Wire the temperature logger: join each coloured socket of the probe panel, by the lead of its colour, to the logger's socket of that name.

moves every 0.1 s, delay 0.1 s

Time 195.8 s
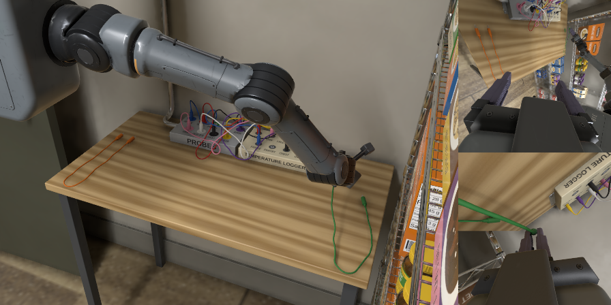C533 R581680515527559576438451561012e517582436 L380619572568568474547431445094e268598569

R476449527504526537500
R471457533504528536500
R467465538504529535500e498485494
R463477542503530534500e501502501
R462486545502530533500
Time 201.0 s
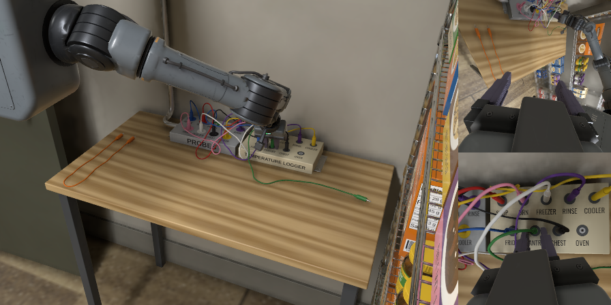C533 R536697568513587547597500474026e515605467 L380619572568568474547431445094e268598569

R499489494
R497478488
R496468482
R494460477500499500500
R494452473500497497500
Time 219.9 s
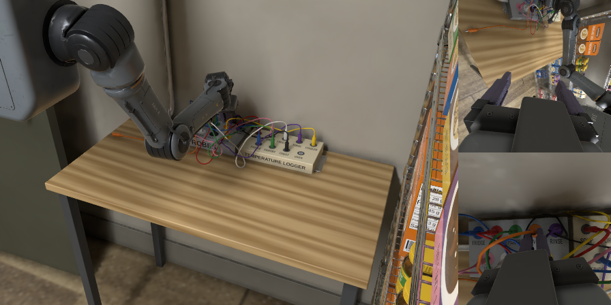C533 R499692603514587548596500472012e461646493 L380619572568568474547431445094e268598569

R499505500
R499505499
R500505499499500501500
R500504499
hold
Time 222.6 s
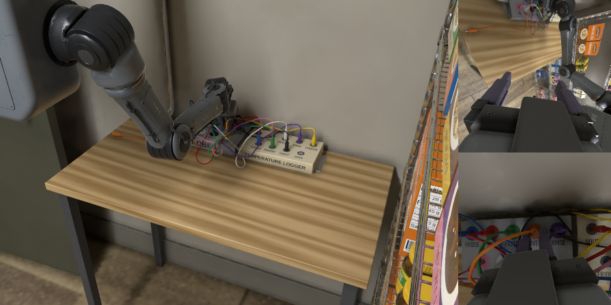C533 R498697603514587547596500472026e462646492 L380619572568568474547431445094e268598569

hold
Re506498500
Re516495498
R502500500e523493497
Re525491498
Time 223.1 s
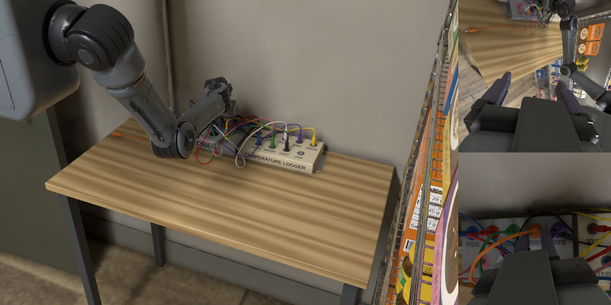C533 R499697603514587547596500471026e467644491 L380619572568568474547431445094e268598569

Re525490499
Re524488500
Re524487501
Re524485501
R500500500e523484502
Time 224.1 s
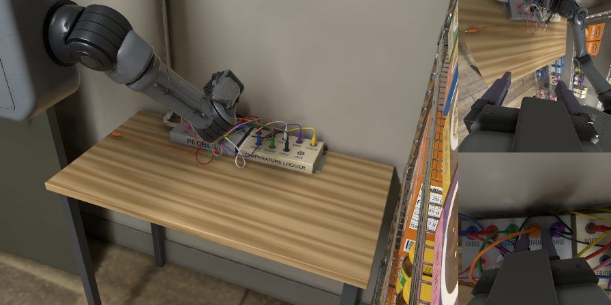C533 R498695602514587547596500471026e491630491 L380619572568568474547431445094e268598569

R494466482
R494459478500498500500
R494453475500494498500
R493453474500487495500
R490459478501474490500
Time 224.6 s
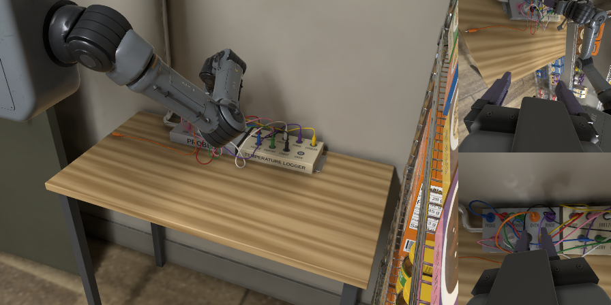C533 R495672589513586549598496481027e497628482 L380619572568568474547431445094e268598569

R486468484501463485500
R478477489502459483500
R470485495503459483500
R465493499504460483500
R464498503506460482503
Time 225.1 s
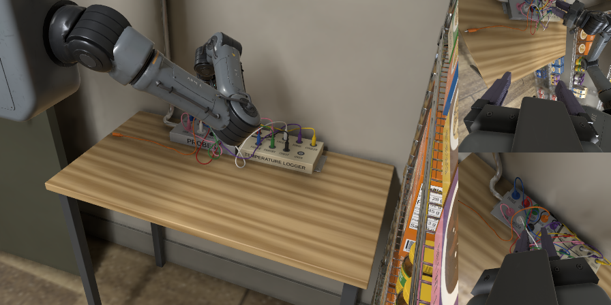C533 R481661584499581558580466549027e504622475 L380619572568568474547431445094e268598569

R463500505507460482500
R462501506508460482508
R461500507510460482500
R460500506511461482504
R459500506512462482500
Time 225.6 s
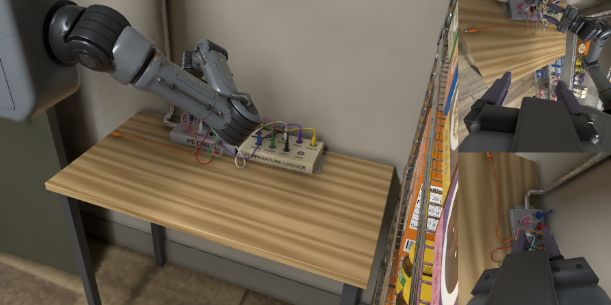C533 R460661587480575563511438578039e504622475 L380619572568568474547431445094e268598569

R458501507513462482505
R458504508514462483500
R458508508515462483504
R460512510517462483500
R462517511518463484505
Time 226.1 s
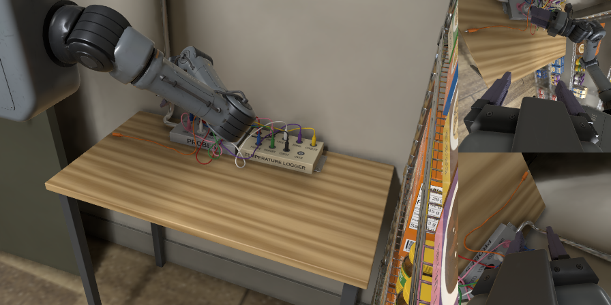C533 R437665592458568560442429540048e500624483 L380619572568568474548431445094e268598569

R464521512520464485500
R465524512521464485504
R467525512522464486500
R468526512523464487505
R468527511525465489500
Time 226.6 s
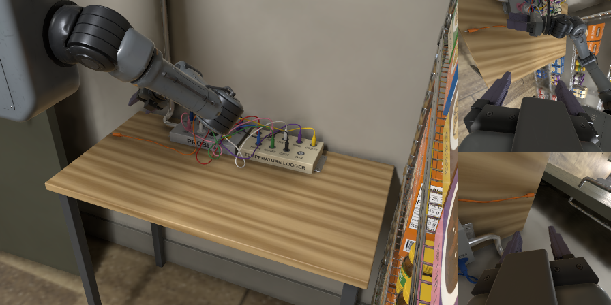C533 R418678598437560549423448464062e493626497 L380619572568568474548431445094e268598569

R468527510526466490500
R468528509527466490500
R470527508526467492500
R474524507524472494500
R479521506519478496503
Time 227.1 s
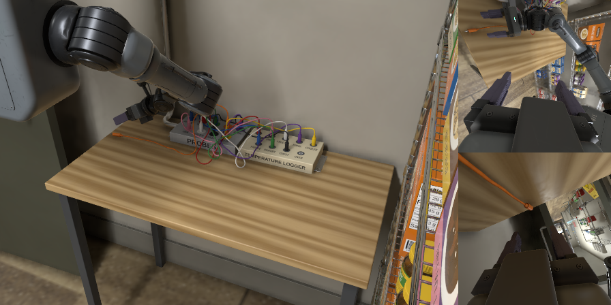C533 R401693603420551531459491409062e478623516 L380619572568568474548431445094e268598569

R483518505510488498500
R487513506
R494508503
R499503500500500499500
hold
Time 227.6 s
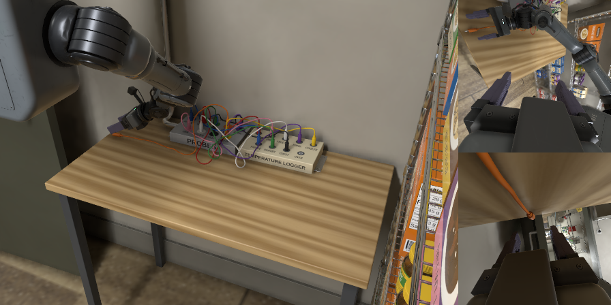C533 R396699605418550527469500405065e469622523 L380619572568568474547431445094e268598569

hold
hold
hold
R499507501500498500460
R498514501500496501460
R498516502500497501460
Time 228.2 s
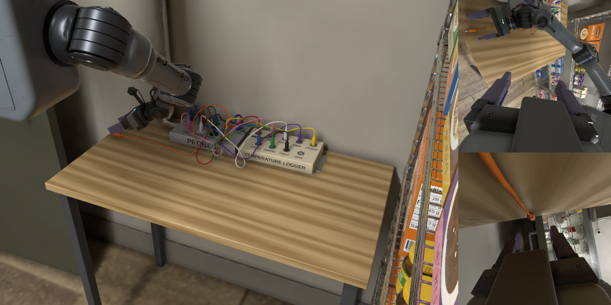C533 R395701605417550525471500404065e464622525 L380619572568568474547431445094e268598569

R500515501
R501512500500500499471
R500508499
hold
R500501500
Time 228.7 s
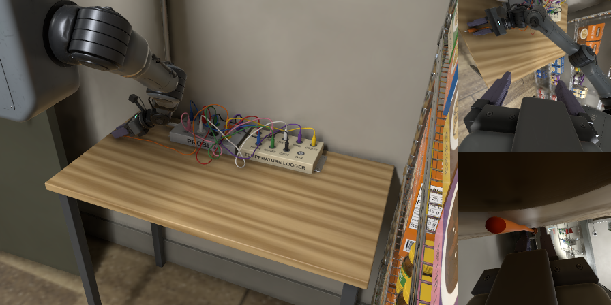C533 R395707605417550524473500404024e458622527 L380619572568568474548431445094e268598569

R501500500500500500477
hold
hold
hold
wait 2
R504498495
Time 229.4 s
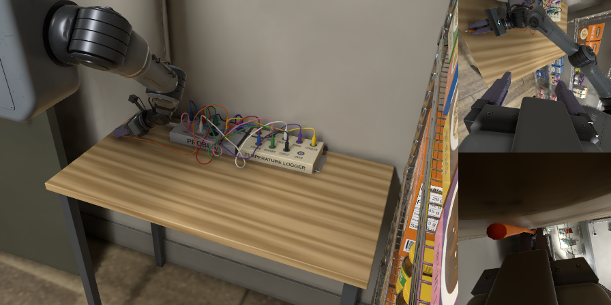C533 R395707605417550524473500404012e458622527 L380619572568568474547431445094e268598569

R508495489
R513493484e535499483
R515491480
R518494476
R519498473
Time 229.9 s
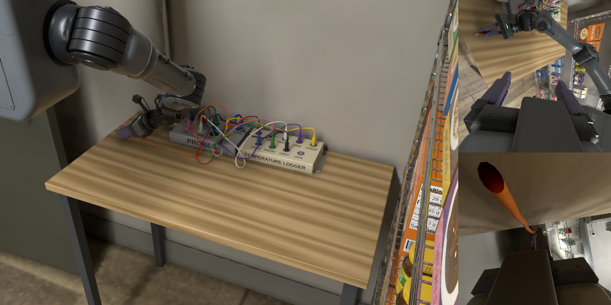C533 R402703596417550524472500404012e476623518 L380619572568568474547431445094e268598569

R517500475
R515500479
R511500485
R508500489
R504500494
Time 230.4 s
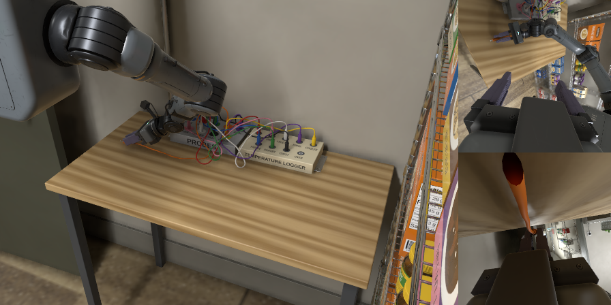C533 R410703586417550524473500404012e486623509 L380619572568568474547431445094e268598569

hold
hold
R503488500498503500500
R508475498495506501500
R514464495488512502500
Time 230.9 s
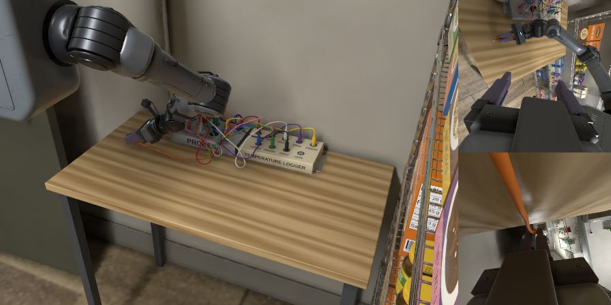C533 R411698585418550526468496405012e491621506 L380619572568568474547431445094e268598569

R517456494482518503500
R521450492478523504500
R526446491476527505500
R533448490476529507500
R539454489476529508500
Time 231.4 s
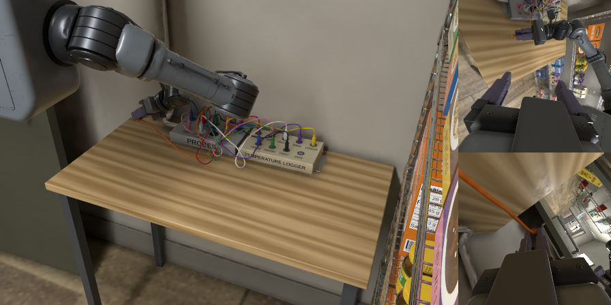C533 R425671581428557539433459438012e507613487 L380619572568568474547431445094e268598569

R547463488476530510500
R555473487476532511500
R560485486476533512500
R563494486477534512500
R563497488478534513500
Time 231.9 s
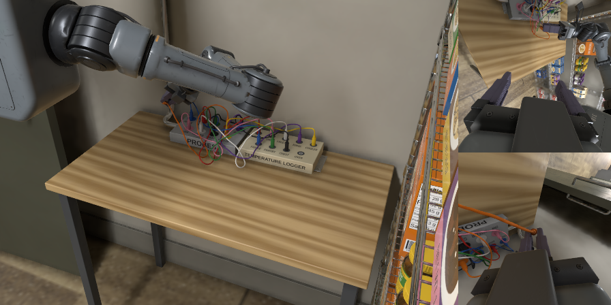C533 R456658573444565551428431509012e517601467 L380619572568568474547431445094e268598569

R564498488479535514500
R565498489480536515500
R565498489481537515500
R565498489482537516500
R565498490483537516500
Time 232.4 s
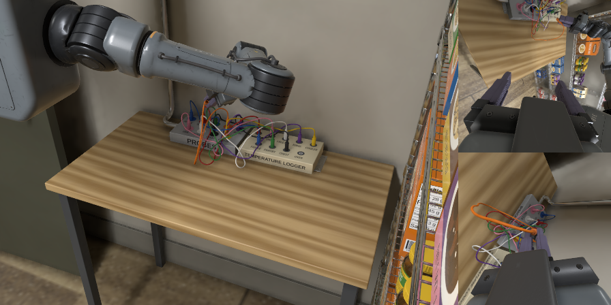C533 R491657567462572558478432570012e519591453 L380619572568568474547431445094e268598569

R565498490484537516500
R565498491485538516500
R565499491486538516500
R565499491488538517500
R565500491489538516500
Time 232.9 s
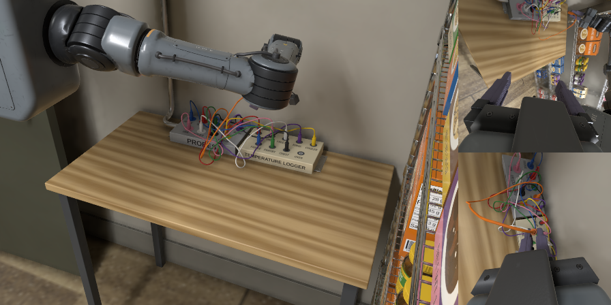C533 R528656562480579558552458575012e520587451 L380619572568568474547431445094e268598569

R564504491490538516500
R560515492491538516500
R553529493491538516500
R537545496492538515500
R521556498494536513500
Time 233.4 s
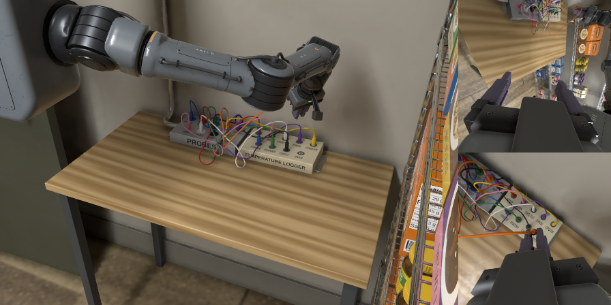C533 R558668558495585552597492523012e519595462 L380619572568568474547431445094e268598569

R509557499496523508500
R502548500498509503500
R500536501
R500525500
R500513500
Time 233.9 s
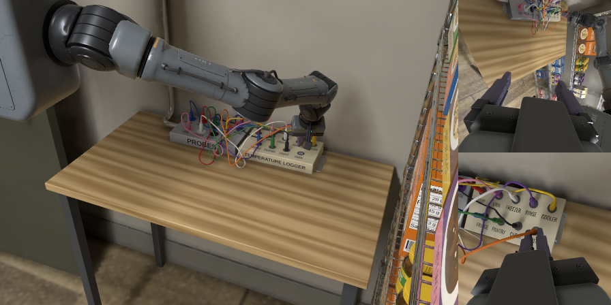C533 R560691557499587550600501502012e515605471 L380619572568568474548431445094e268598569

R499504500
R500500500
hold
hold
R500501500
R501503501
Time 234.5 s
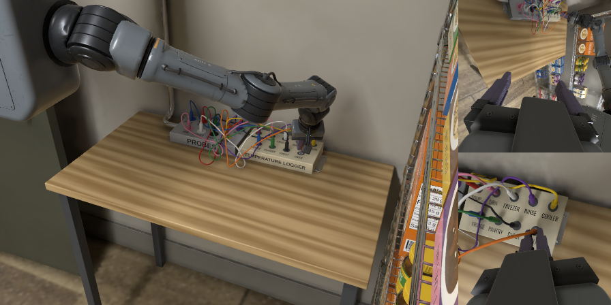C533 R560692557499587549600500502012e514605471 L380619572568568474547431445094e268598569

R501504501
R500504500
R500505499
R499506499
hold
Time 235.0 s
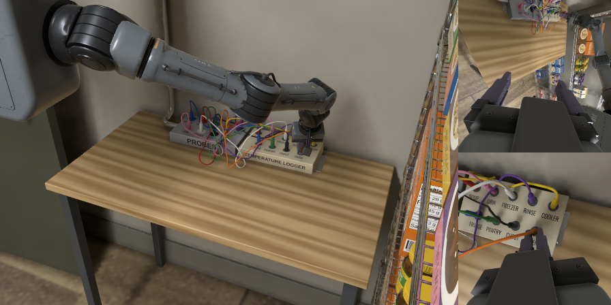C533 R560695558499587550600500502012e514606472 L380619572568568474548431445094e268598569

hold
R500502499499500500500
hold
hold
R500506497
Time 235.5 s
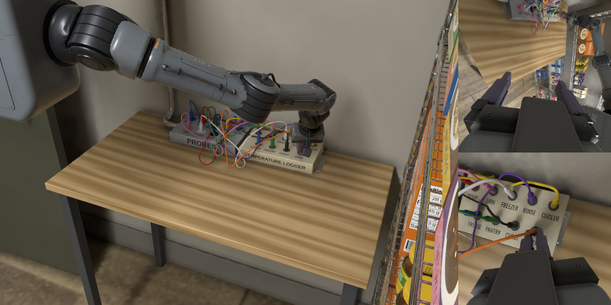C533 R560695558499587550600501502012e514606473 L380619572568568474547431445094e268598569

R500511496498500500500
R500513495
R500514493496501499500
R500514492
R500515492
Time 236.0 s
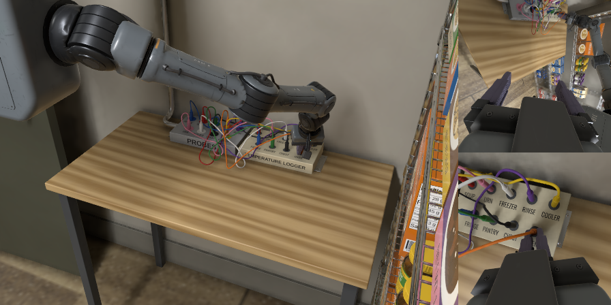C533 R560697558498587550600501502012e513607474 L380619573568568474547431445094e268598568

hold
hold
R499511494
R499507496498501499500
R500504497
R500502499499500500500
